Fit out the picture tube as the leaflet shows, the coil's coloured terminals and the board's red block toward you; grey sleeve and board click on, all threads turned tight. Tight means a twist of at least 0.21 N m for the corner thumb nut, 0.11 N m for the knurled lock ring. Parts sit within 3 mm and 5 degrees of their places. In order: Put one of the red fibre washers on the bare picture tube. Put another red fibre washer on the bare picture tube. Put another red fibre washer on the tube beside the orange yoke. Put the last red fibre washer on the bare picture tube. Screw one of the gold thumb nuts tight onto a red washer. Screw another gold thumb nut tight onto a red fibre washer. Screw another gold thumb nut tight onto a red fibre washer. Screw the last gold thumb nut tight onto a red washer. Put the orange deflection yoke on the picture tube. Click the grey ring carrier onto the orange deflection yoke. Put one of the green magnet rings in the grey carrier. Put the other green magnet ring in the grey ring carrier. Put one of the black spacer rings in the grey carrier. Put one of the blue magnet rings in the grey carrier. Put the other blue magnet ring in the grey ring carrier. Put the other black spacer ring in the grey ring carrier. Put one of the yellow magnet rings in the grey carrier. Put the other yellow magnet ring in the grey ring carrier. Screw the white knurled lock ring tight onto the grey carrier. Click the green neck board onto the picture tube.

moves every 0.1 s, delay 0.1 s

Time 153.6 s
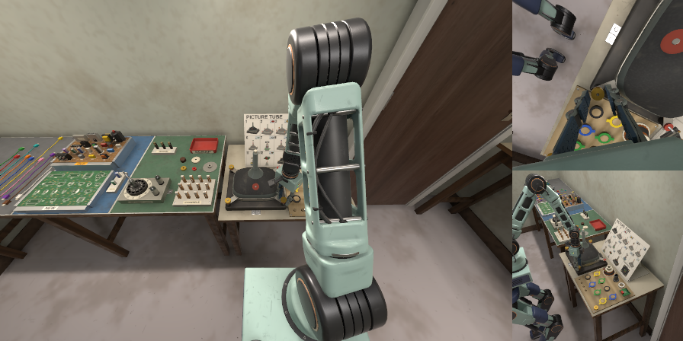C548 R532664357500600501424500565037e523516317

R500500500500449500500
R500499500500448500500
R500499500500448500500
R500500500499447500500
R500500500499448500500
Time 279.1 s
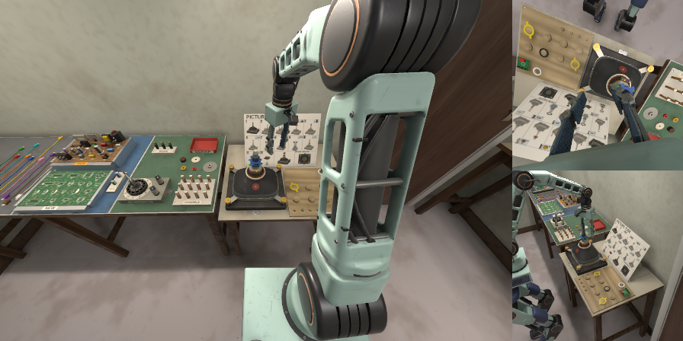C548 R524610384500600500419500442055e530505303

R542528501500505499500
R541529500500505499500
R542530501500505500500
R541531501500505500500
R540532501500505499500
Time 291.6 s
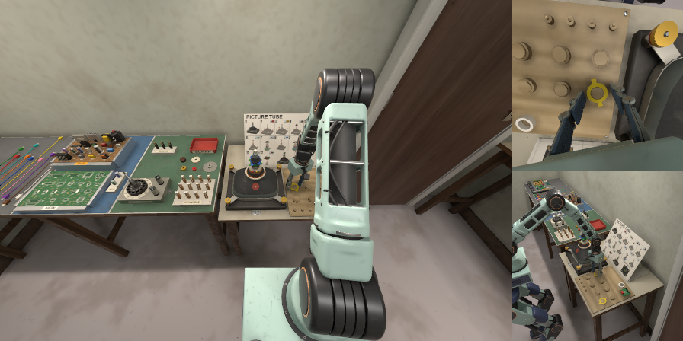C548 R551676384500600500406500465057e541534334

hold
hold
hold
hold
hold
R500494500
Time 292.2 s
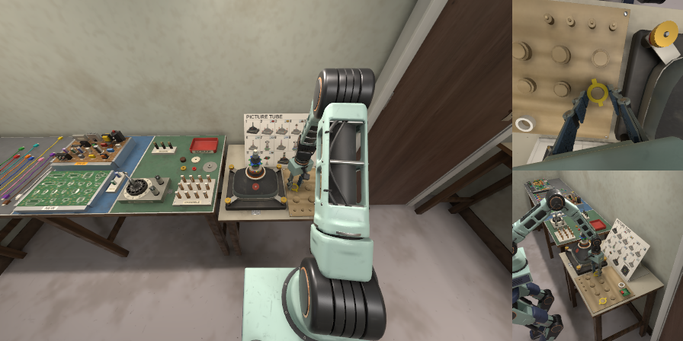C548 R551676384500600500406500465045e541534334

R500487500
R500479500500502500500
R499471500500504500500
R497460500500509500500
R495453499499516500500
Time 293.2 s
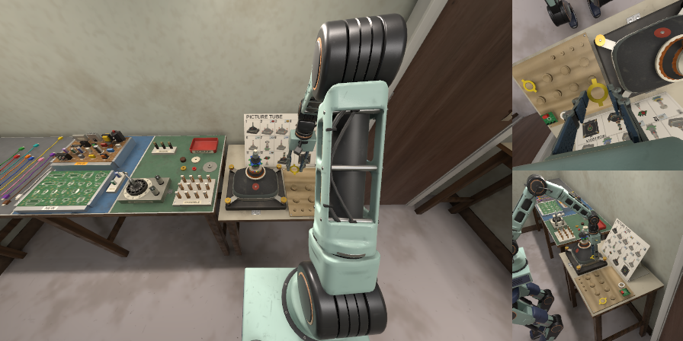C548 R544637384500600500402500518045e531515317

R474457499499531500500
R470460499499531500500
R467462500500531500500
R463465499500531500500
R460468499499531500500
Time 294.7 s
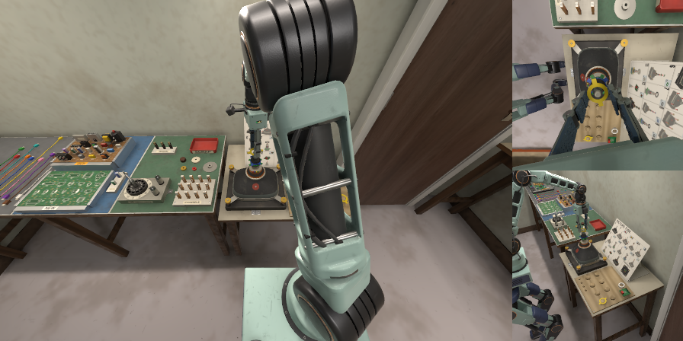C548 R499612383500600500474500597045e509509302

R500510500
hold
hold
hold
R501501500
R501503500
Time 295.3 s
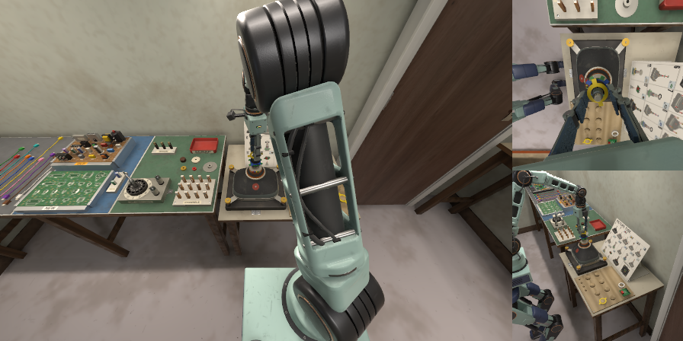C548 R499616383500600500474500597045e508510303

R500505500501500500500
R500505500
R500505500
R500507500
R500509501
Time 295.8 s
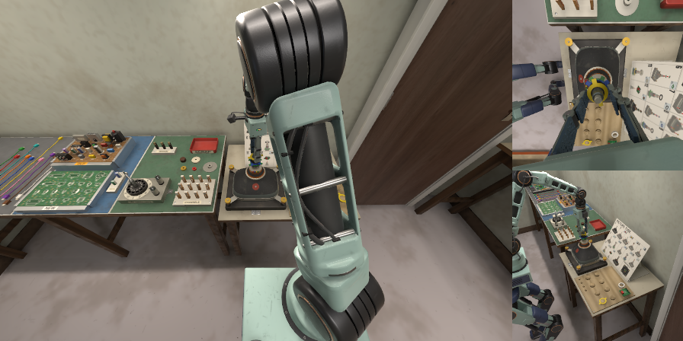C548 R499619383500600501474499596045e508510304

R500509500
R500507500
R500504500
R500502500
hold
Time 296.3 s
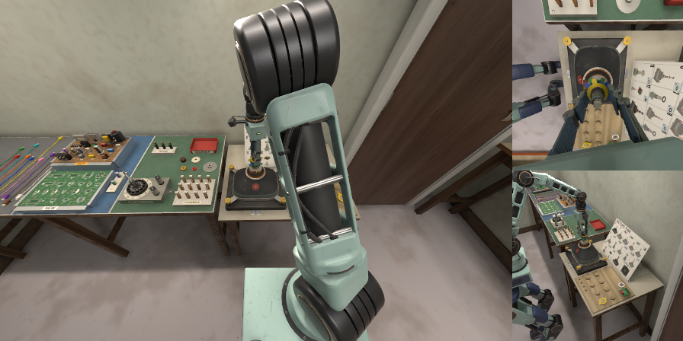C548 R499622383500600501474499597045e507511305

hold
hold
R500500500500500500510
hold
hold
hold
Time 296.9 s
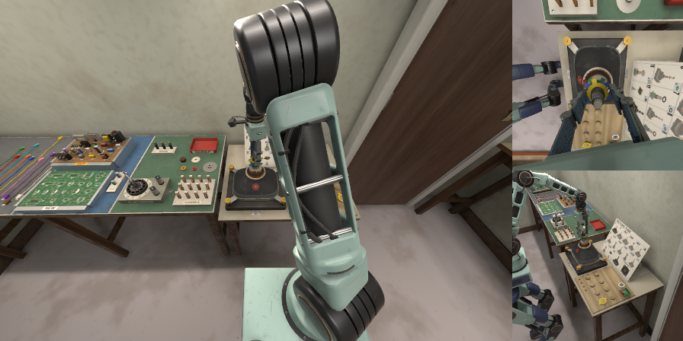C548 R499622383500600501474499597055e507511305

hold
hold
R500491500
R500481500
R500470500500499500500
R501464500500498500503
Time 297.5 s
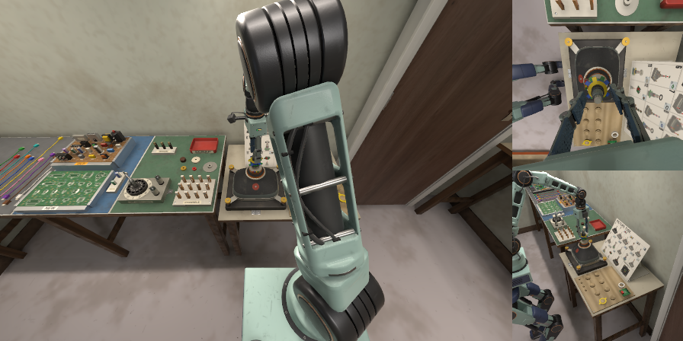C548 R499617383500600501474499596055e508510304

R506466499500497500500
R514476498499496500500
R527490497499493500500
R538501495500489500500
R546511493500484500500
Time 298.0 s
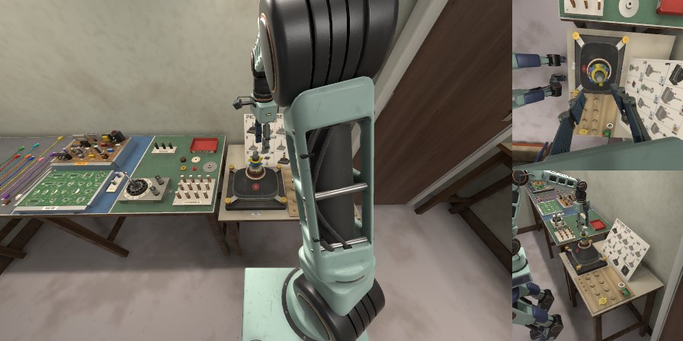C548 R508604382500600500464500593058e513506299

R547517493500480500500
R547521494500479500500
R546522494500478500500
R545524493500478499500
R546526493500478499500
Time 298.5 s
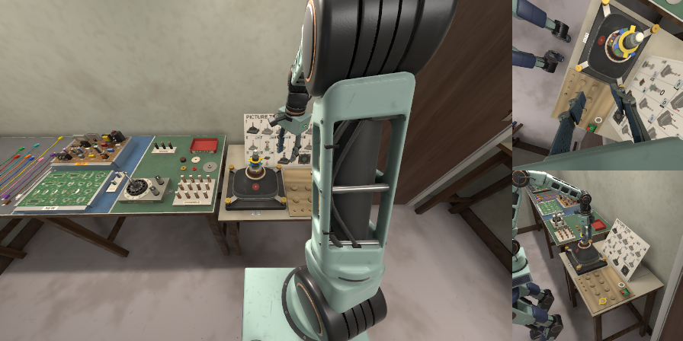C548 R534614378499600501432499573058e523504300

R545527494500478500500
R545527494500477500500
R544527494500478499500
R542527494500478499500
R542528493500478500500
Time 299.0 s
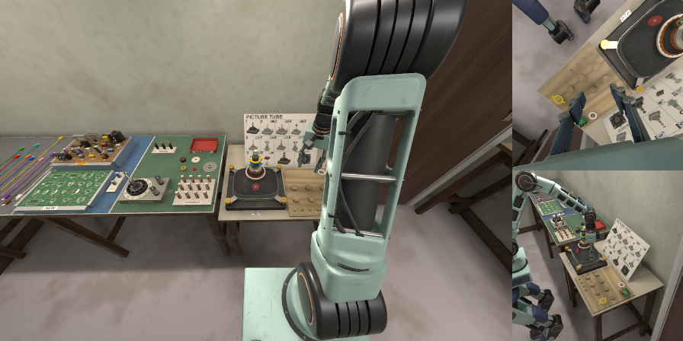C548 R558629374500600500408500539058e533508306

R544529493500478500500
R543530494500478499500
R541530495501478499500
R541530494501478500500
R542530494500478500500
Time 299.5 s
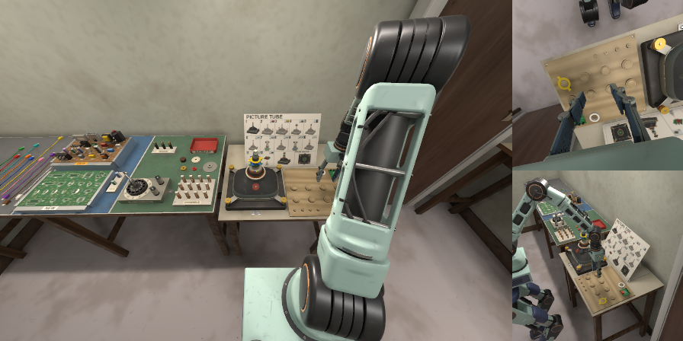C548 R582646371500600500400500498058e547515315

R541531494500480500500e530521512
R539531495501483499500
R539532494501488499500
R536531495500492500500
R526527496500495500500
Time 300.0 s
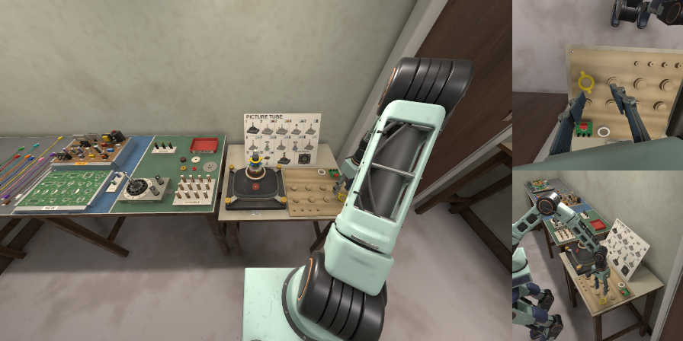C548 R604663367499600500405500468058e565527321

R515519498
R507509499
hold
R500500500
hold
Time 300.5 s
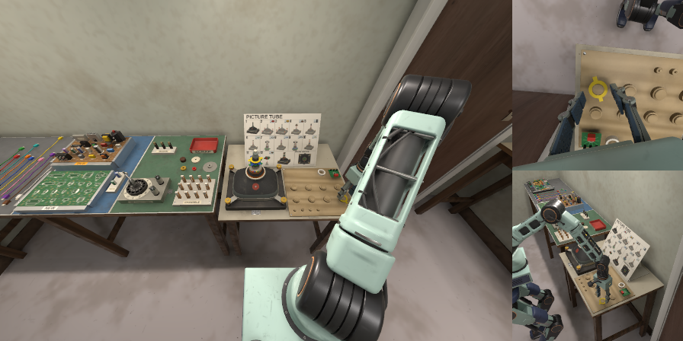C548 R610670366499600500406500465058e573534323

R500501500
R499505501
R499509501
R499510501
R500509500
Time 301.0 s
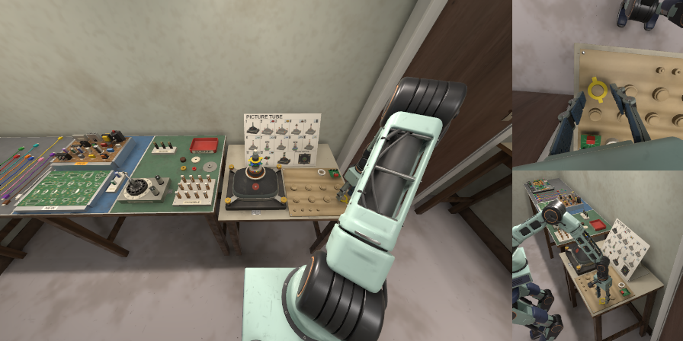C548 R610673367500600500406500465058e573535324

R500508500
R500506500
R500503500
hold
R500500500500500499484
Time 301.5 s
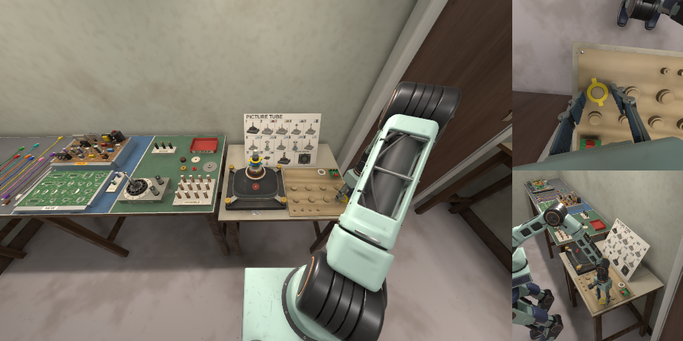C548 R610676367500600500406500465058e574537325

hold
hold
hold
hold
hold
R500494500
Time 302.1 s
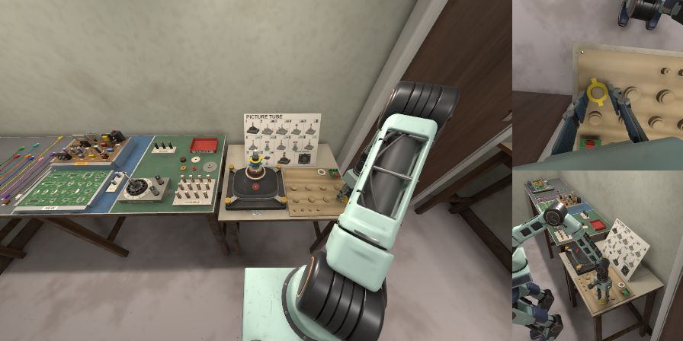C548 R610676367501600500406501465045e573537325

R499487500
R497478500
R492471501500499501500
R483463502500496501500
R474458503500493500500
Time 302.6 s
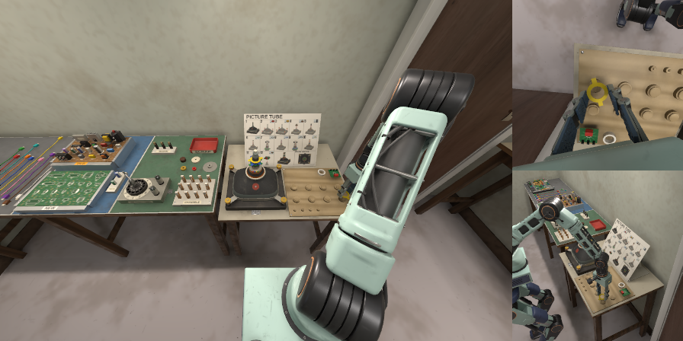C548 R607665367500600501407500464045e570531322

R467459505500491500500
R463460506499488500500
R461464506499486500500
R459466506500485501500
R457468506500484501500
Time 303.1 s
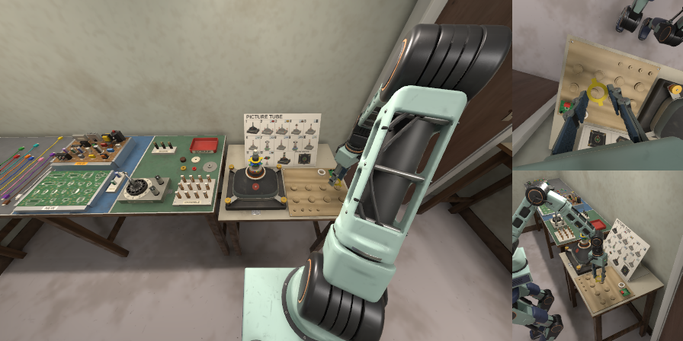C548 R588643370501600501417501444045e557516313

R457469506499484500500
R455471506499485500500
R455472507500485501500
R455474507500485501500
R454475506499485500500
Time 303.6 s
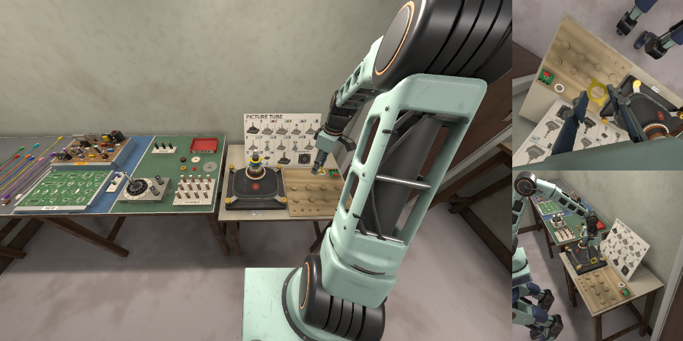C548 R563627374500600501437501422045e546507304

R453475507499485500500
R453476507500485501500
R452477507500485501500
R452479507500485501500
R451480508500485501500
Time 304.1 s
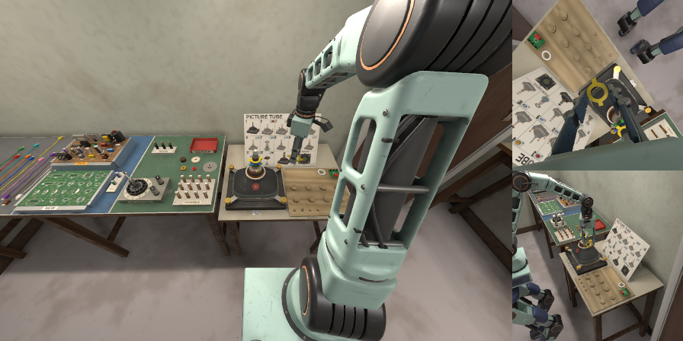C548 R537613377500600501462501408045e538504299

R450481508500485500500
R449483507500486500500
R450487507500488501500
R454492506500492501500
R461497505500495500500
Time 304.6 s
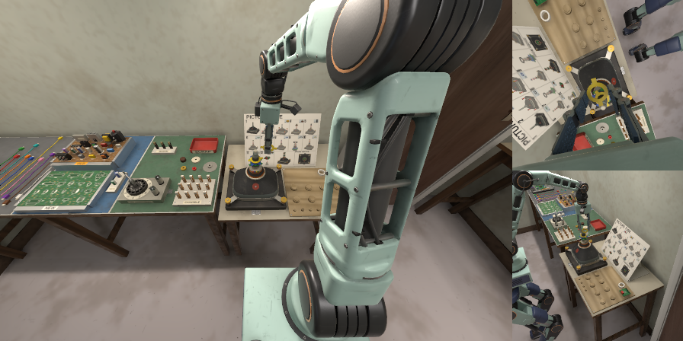C548 R510604382500600501487501401045e531504301

R472506504500497500500
R485514503500498501500
R495518501
R499519500
R500519500
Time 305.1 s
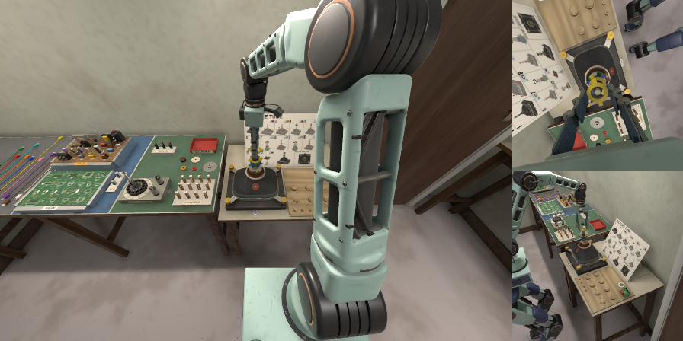C548 R499610383500600500491500400045e527507306

R500518500
R500510500
hold
hold
hold
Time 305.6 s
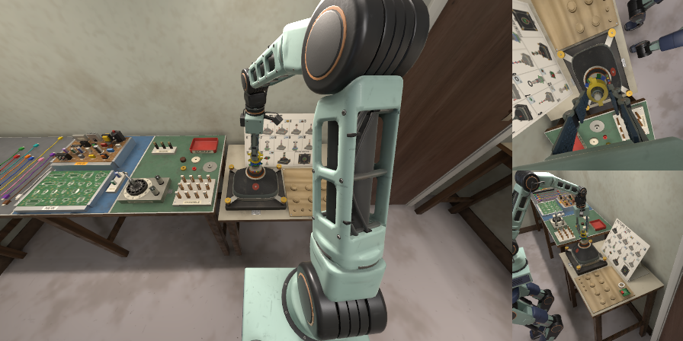C548 R499616383499600500491500400045e527509308

R501502500
R501503500
R500504500
R500505500
R500507500
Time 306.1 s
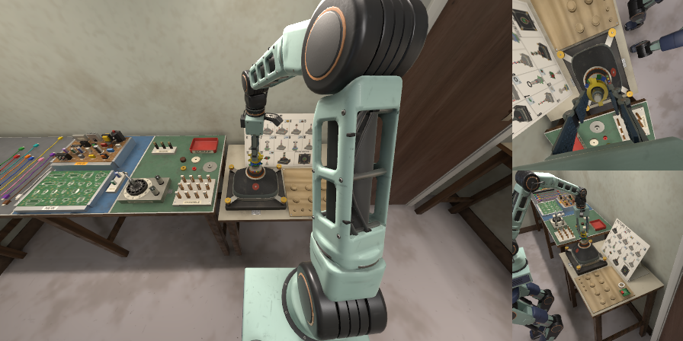C548 R499617383499600500491500400045e527509308

R500508500
R500507500
R500506500
R500504500
R500502500
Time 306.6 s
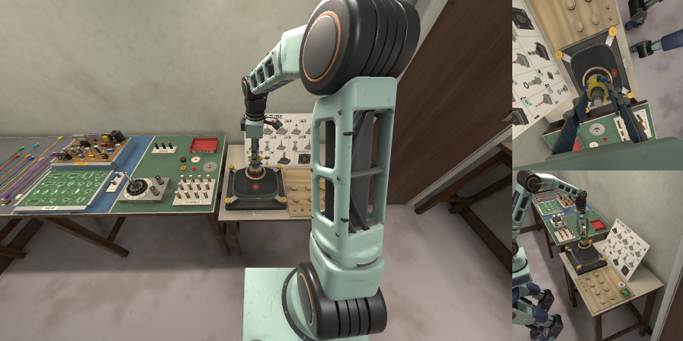C548 R499621383499600500491500400045e527510310

hold
hold
R500500500500500499510
hold
R500500500500500500500
hold
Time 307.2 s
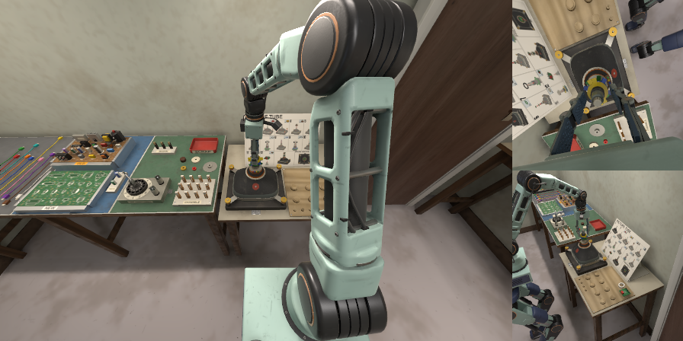C548 R499621383500600500491500400055e527510310

hold
hold
R500492500
R500482500500500500497
R500470500
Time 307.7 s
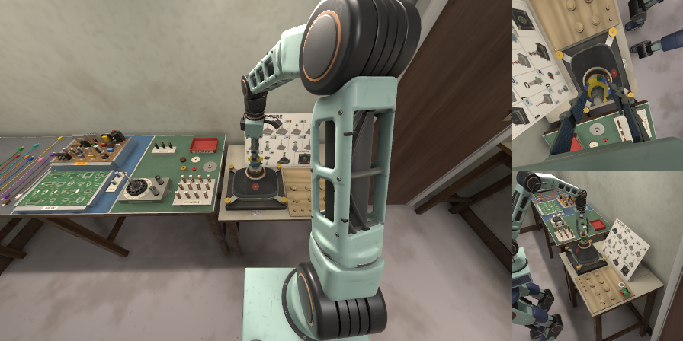C548 R499618383500600500491500400055e527510309

R501464500
R507468502500499500500
R515478504500498500500
R527493508500496500500
R538504512500495500500
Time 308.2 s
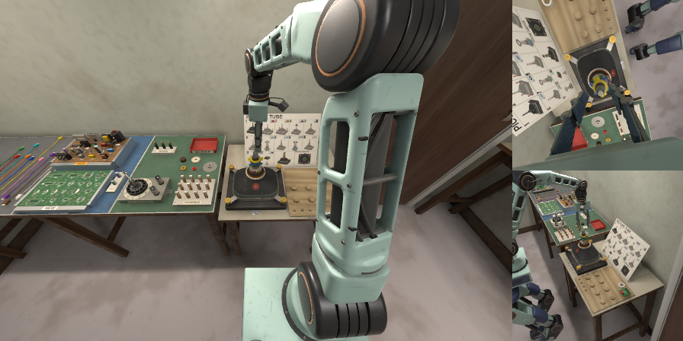C548 R504603384500600501493501400052e529506304

R544514513499493500500
R544520513499492500500
R544524513500491500500e512508513
R543526513501491500500e513509513
R542527512501491499500
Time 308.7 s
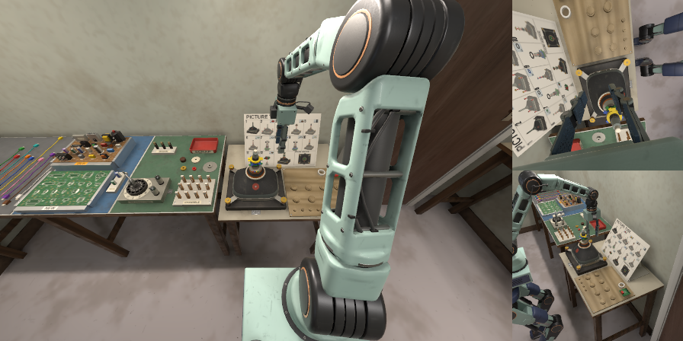C548 R528613391499600500508500400052e536510309

R542527512500491499500
R541528512500491500500
R540529512501492500500
R540530512501492500500
R540530512501491500500
